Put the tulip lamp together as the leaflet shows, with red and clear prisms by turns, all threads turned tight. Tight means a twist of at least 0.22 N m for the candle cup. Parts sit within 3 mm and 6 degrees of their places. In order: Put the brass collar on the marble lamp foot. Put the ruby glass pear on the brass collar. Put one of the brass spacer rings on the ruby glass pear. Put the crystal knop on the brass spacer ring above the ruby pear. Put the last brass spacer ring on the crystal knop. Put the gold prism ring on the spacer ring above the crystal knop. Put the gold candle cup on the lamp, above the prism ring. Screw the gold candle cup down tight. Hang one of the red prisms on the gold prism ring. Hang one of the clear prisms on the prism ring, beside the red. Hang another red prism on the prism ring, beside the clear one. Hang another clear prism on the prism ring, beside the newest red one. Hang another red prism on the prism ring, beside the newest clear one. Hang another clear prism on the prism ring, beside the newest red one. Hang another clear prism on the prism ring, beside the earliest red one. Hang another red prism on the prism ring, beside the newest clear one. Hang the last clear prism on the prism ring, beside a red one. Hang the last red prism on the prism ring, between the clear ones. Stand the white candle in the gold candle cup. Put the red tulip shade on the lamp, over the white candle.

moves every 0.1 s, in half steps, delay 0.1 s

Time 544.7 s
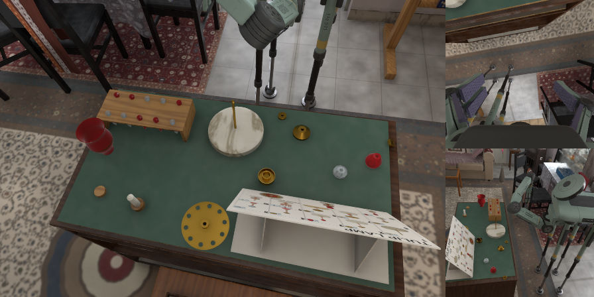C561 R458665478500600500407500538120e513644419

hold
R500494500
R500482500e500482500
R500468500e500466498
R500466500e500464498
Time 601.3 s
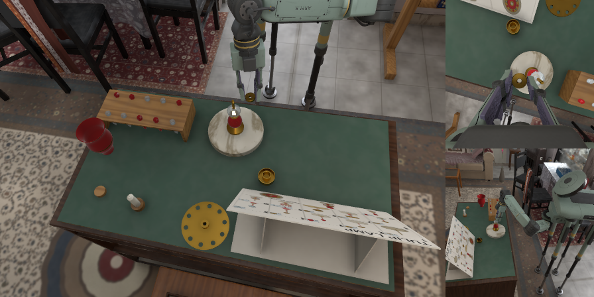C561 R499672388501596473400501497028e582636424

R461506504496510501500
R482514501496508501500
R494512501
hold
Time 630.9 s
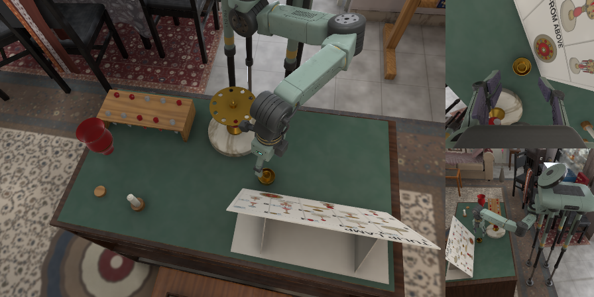C561 R514703344500600500444500417072e569654414

R502542498498492500500
R500532500500494500500
R500516500
hold
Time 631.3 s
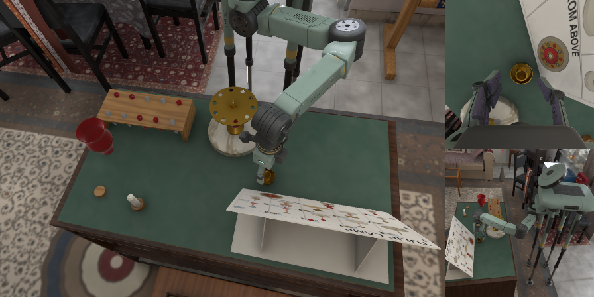C561 R514709344500600500447500415072e570657413

R500500500
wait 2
R498516498
R497534493
R499542494
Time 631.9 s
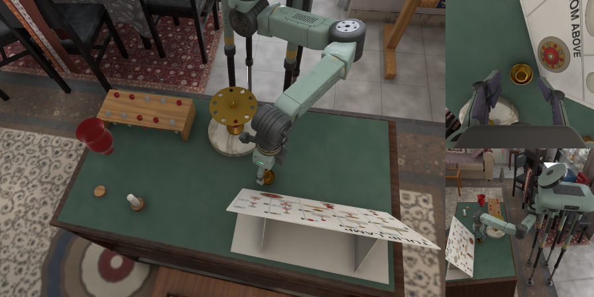C561 R514711344500600500447500415071e570659413

R500538498
R500530500
R498520500
R498510500
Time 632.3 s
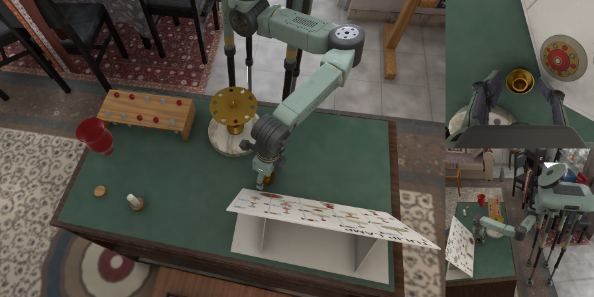C561 R513719343500600500447500415072e571663412

R500502500
hold
R500500500500500500474
R500500500
hold
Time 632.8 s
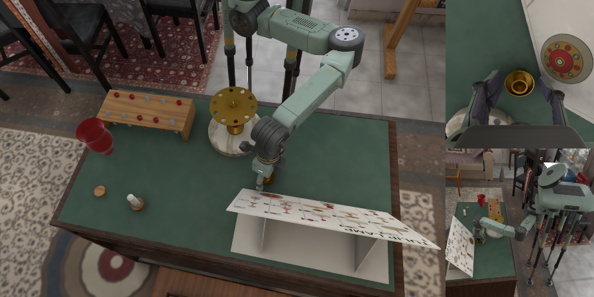C561 R513720343500600500447500415069e571663412

hold
hold
hold
hold
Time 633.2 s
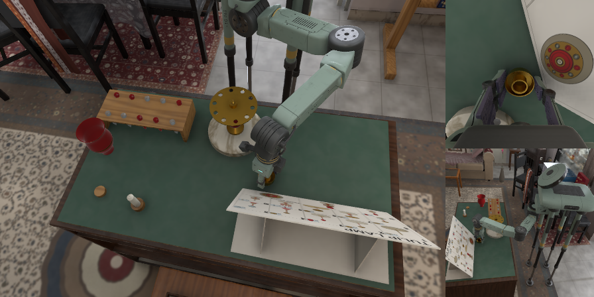C561 R513720343500600500447500415051e571663412

hold
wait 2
R500482500500496500500
R500460502500490500500
R497434508498480500500
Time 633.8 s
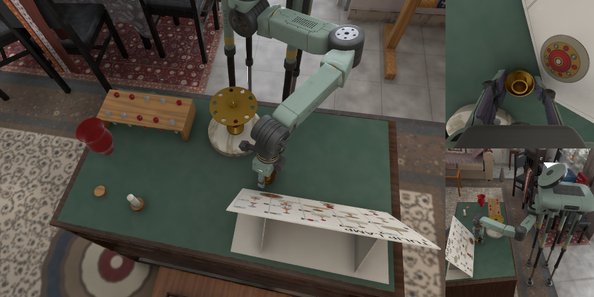C561 R513714343500600500452500412051e571660413

R494418513500472500500
R489412521500468500500
R486414528500466500500
R483422536500466500500
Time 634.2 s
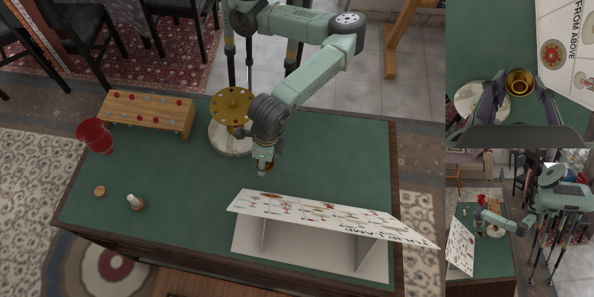C561 R511697348500600499472500404051e569650415

R478426543500466500500
R475432549500464500500
R474442553502466500500
R472448557502466500500e499470520
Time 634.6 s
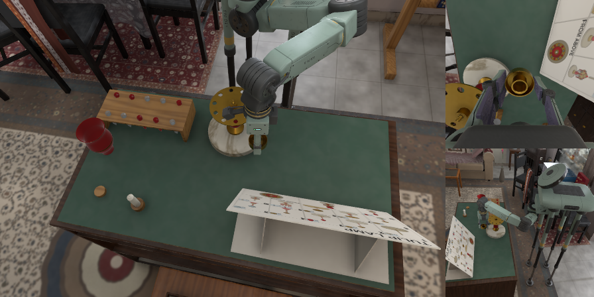C561 R506682358500600499498499400051e569640421

R467452562502464500500e502488512
R466460568502464500500e504504503
R465464572502466500500e503500505
R463468573502468500500e502500500
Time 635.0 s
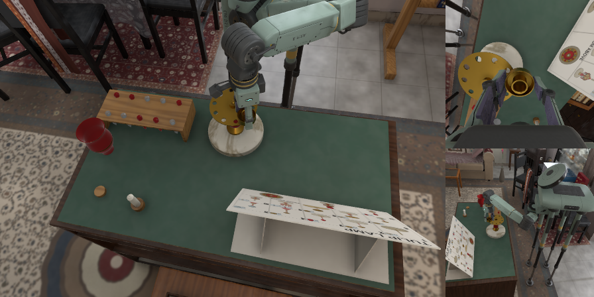C561 R498673373500600499525499403051e569638423

R463472571500470500500e500494502
R469488560502474500500e500500498
R477502547502480500500e501512492
R486512528502488502500e503518490
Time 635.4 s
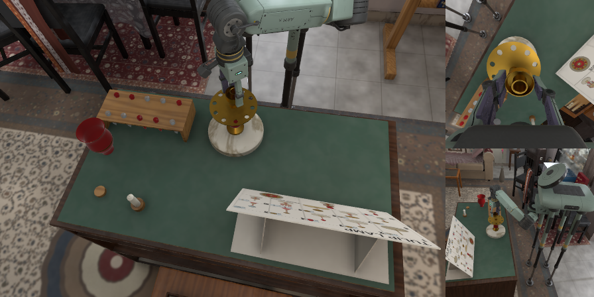C561 R491670387500600499545499411051e569638422

R494516511502494502500
R497512504
hold
R500498500500500500500
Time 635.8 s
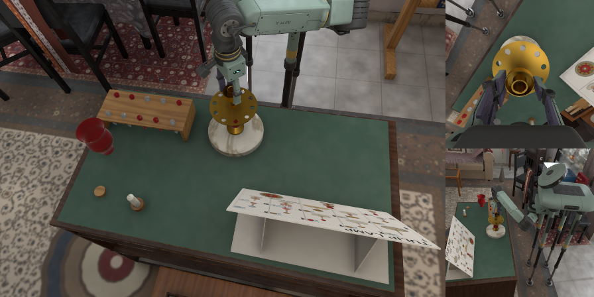C561 R491672388500600500546500411051e570640422

hold
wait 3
R500502498
R501506496
R501508496
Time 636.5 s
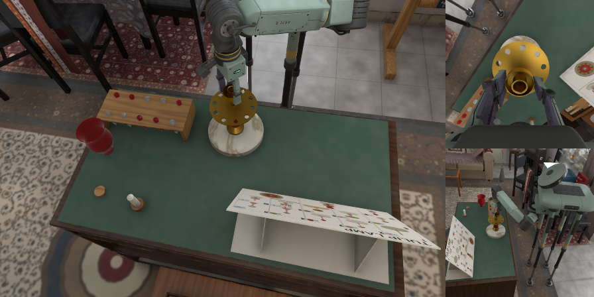C561 R491672388500600500546500411051e570640422

R500508498
R500508498
R500508500
R500508500
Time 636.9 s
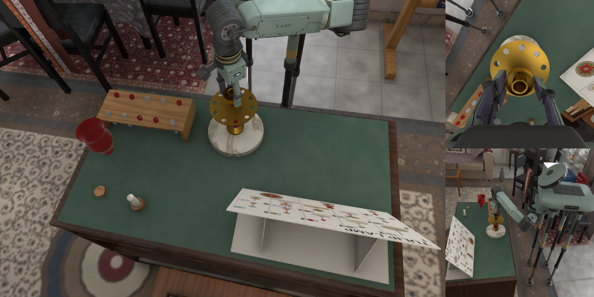C561 R491674387500600500546500411051e570641421

R502508500
hold
R500502500
hold
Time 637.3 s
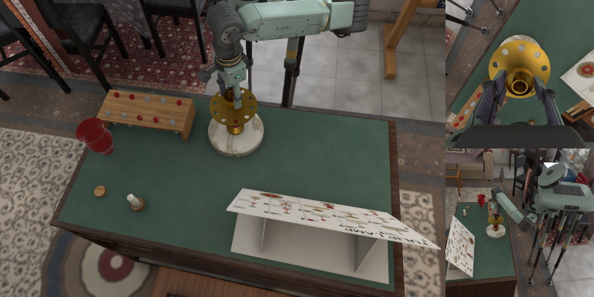C561 R491676387500600500546500411051e570641421

hold
R500500500500534498500
R500500500500570500500e497528479
R502500500500590500500e499518490
R502500500500600500500e502500502
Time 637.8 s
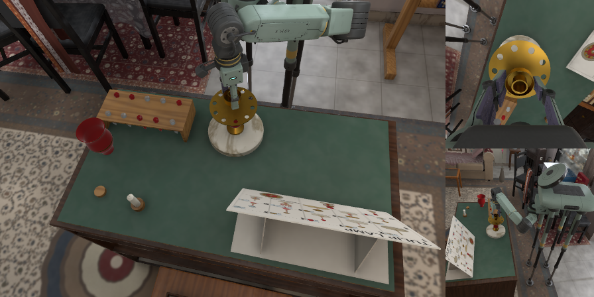C561 R491676387500600500505500400051e570645419

R502500500500606500500e503494507
R502500500500608500500e504500503
R502500498500606500500e502504498
R502500498498606500500e500504498
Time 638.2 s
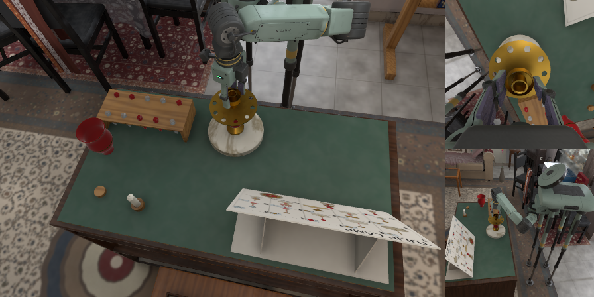C561 R491676388500600500430500429051e570645419

R502500498498604500500e500506498
R503500496500606500500e500504498
R503500496500606500500e501496504
R503500496498604500500e503494507
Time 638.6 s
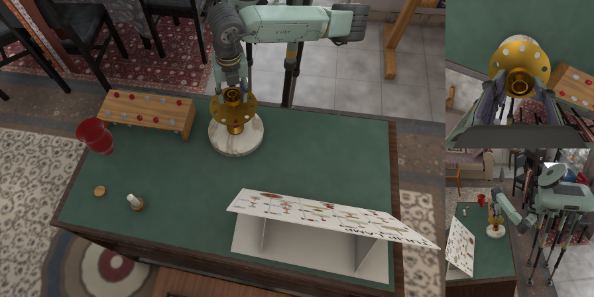C561 R491676388500600501400500501051e570645419

R503500496498606500500e500504498
R503500496500604500500e500504498
R501500496500592500500e499510492
R501500496500578500500
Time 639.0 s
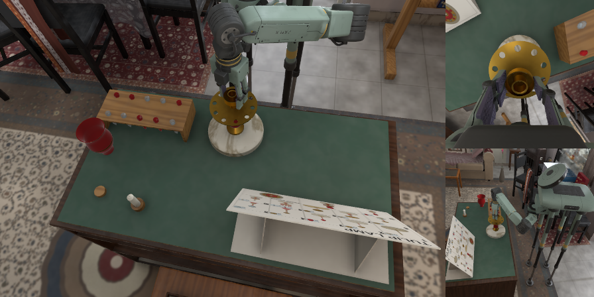C561 R491676388500600501429499570051e570647418

R501500496500546500500
hold
hold
R500500500500500500500
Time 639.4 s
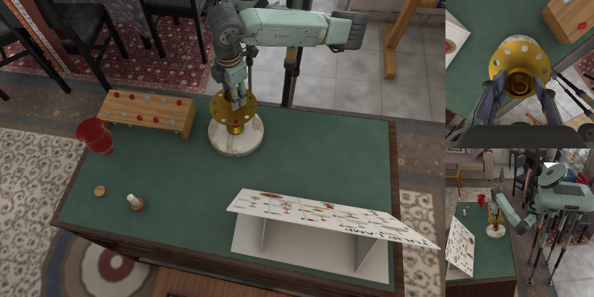C561 R491676387500600501445499584051e569650415

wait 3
R500500500500500500510
R500500500500500500508
hold
hold
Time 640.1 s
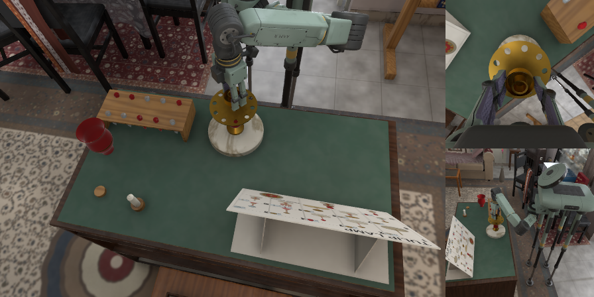C561 R491676387500600501445499584058e569650415

R500500500500496500500
R500500498498472500500
R503500496498442500500
R502500498500416502500e509456536
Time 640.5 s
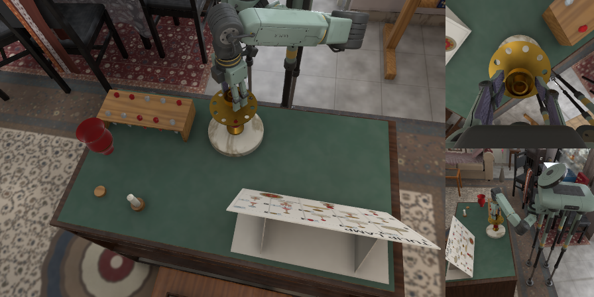C561 R491676387500600500433500574059e570647418

R500500500500404502500
R502500502500398500500e503458533
R502500502500396500500e501476518
R500500500500396500500e501496504
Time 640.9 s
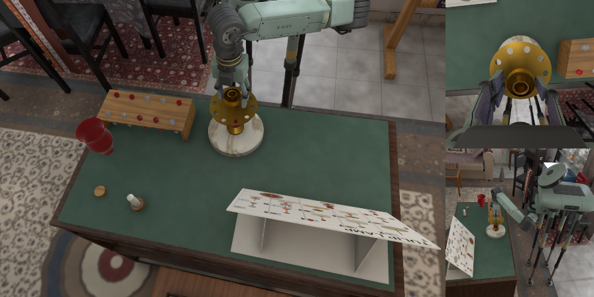C561 R491676387500600500401500510059e571638424

R500500500500396500500e501506496
R498500500500396500500e500504498
R498500502500396500500e500498502
R500500502500394500500e502502500
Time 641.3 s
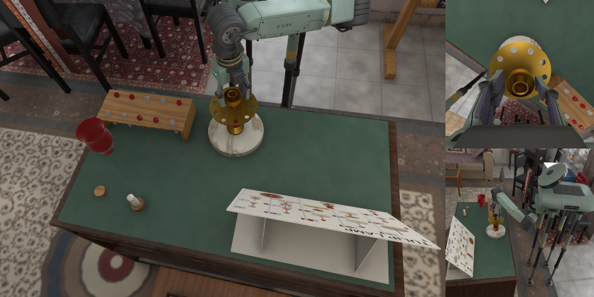C561 R491676387500600500423500436059e570638424

R500500500500398500500e501506496
R500500500500398500500e500502498
R498500500500396500500e500498500
R498500500498394500500e500500498
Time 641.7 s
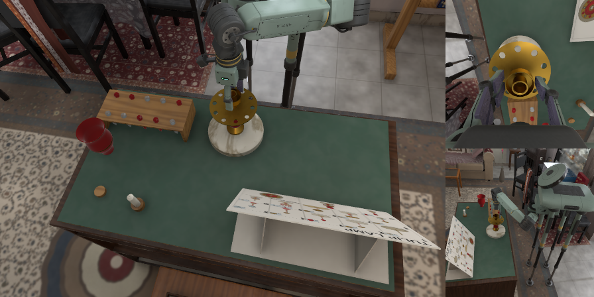C561 R491676387500600500491500400059e570638424

R500500500500396500500e499506494
R500500500500398500500e499494504
R500500498500396500500e497492506
R500500500500396500500e498502498
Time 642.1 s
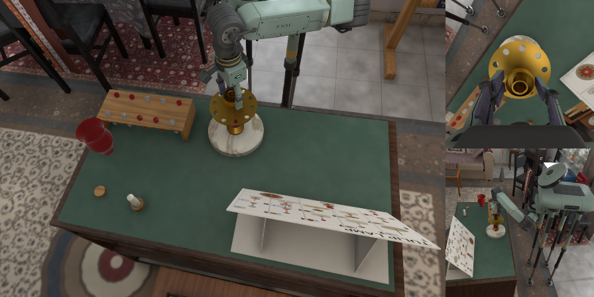C561 R491676387500600500573500431059e570638424

R498500500500396500500e499502496
R500500498500398500500e498498500
R500500498500396500500e500500500
R500500500500396500500e501506496
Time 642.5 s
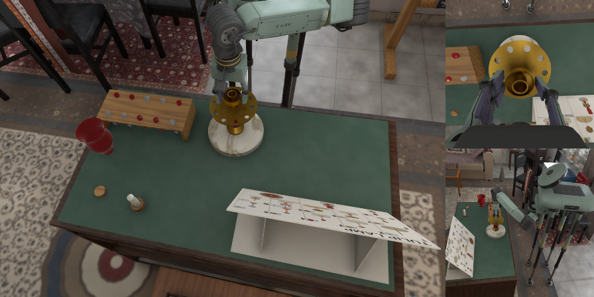C561 R491676387500600500600500494059e570638424

R500500500500398500500e501506496
R500500498500398500500e500500500
R500500498500398500500e500500500
R502500500500396500500e499496504
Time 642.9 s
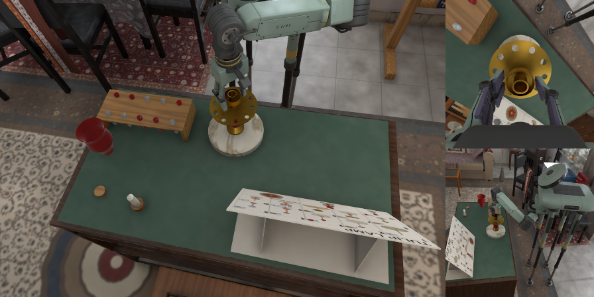C561 R491676387500600500575500567059e570638423

R502500500500398500500e499494506
R500500500500406500500e500496502
R500500500500416500500e501504496
R500500500500446500500e501508494
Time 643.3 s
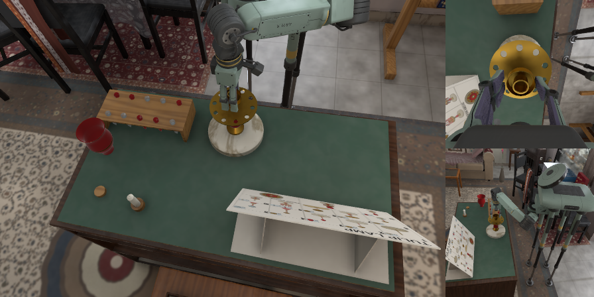C561 R491676387500600500510500599059e570638424

R500500500500480500500
hold
R500500500500500500489
hold
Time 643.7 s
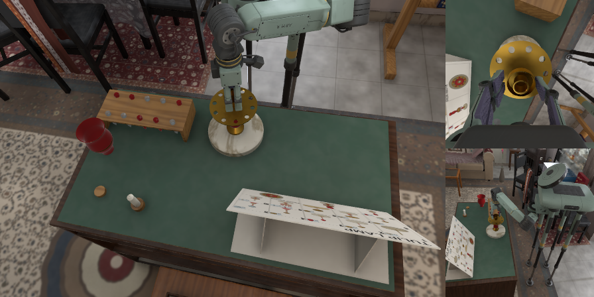C561 R491676387500600500494500600059e570639423

hold
hold
hold
hold
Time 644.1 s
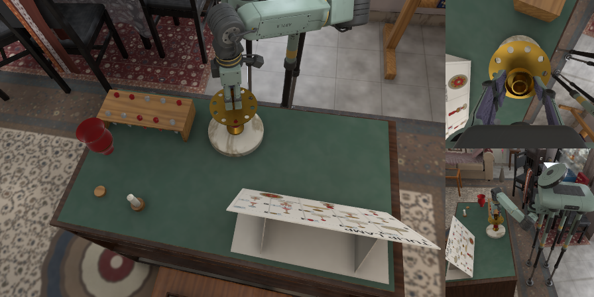C561 R491676387500600501494499600051e570638424

R501500496500534500500
R501500496500568500500
R501500496500590500500e499524482
R499500496500600500500
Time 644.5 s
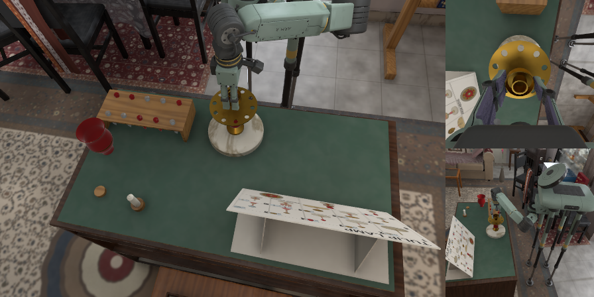C561 R491676387500600501536499593051e570643420

R498500498500604500500e497512490
R498500498500604500500e500496502
R498500498500604500500e500496502
R498500498500606502500e500502500
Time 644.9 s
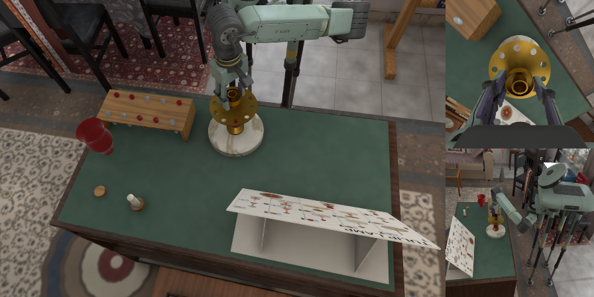C561 R491676387501600501592499540051e570644419

R498500498500604502500e500504498
R498500500500606500500e500502498
R500500500500606502500e502502500
R500500500500606502500e503498505
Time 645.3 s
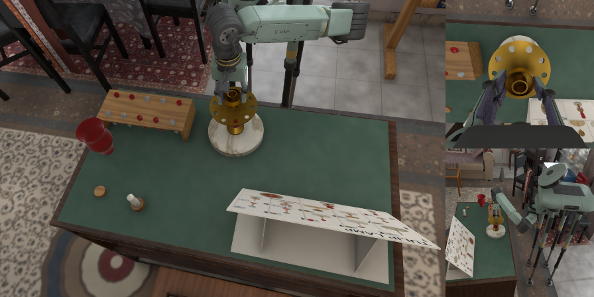C561 R491676387500600500593500463051e570645419

R500500500500604500500e501492506
R500500500500604500500e501506496
R500500500500604500500e501508496
R502500500500604500500e502500502
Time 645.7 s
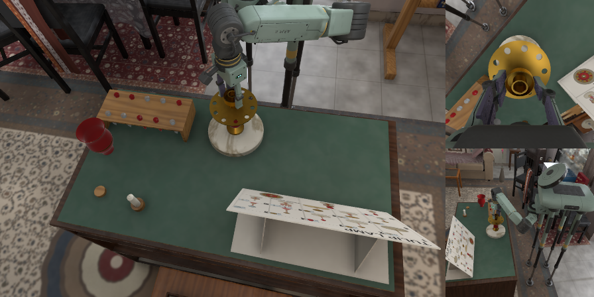C561 R491676387500600500537500407051e570645419

R502500500500602500500e502500502
R502500500500604500500e502500502
R502500500500604500500e501494506
R502500500500604500500e500504498
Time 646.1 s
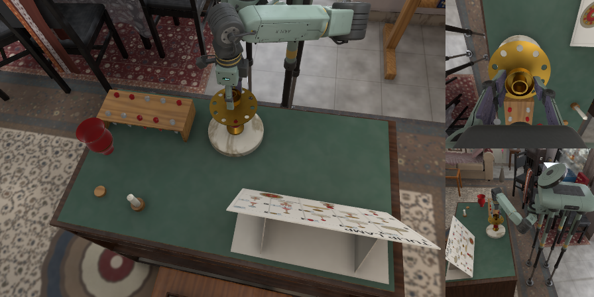C561 R491676387499600500461500408051e570645419

R502500500500604500500e501506496
R502500498500602500500e502498502
R502500498500604500500e501492506
R502500498498604500500e500498502
